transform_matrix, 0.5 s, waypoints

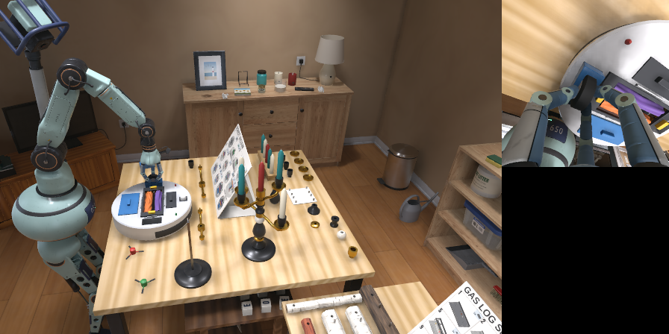R 397 3 119, -2 -3 -100, -2 -100 3, 22, tips 0 -20 148, 15 10 149, -15 10 149. Base. Camera 560 -1471 1080, 17 83 -53, 98 -19 2
matrix: 1.000 -0.016 -0.017 0.397 -0.017 -0.999 -0.028 0.003 -0.016 0.028 -0.999 0.119; gripper: 0.022; thumb: 0.000 -0.020 0.148; index: 0.015 0.010 0.149; middle: -0.015 0.010 0.149
base: 0.000 0.000 0.000

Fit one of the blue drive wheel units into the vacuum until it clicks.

matrix: 1.000 -0.016 -0.016 0.397 -0.017 -0.999 -0.028 0.003 -0.016 0.028 -0.999 0.105; gripper: 0.007; thumb: 0.000 -0.001 0.138; index: 0.005 -0.004 0.142; middle: -0.005 -0.004 0.142
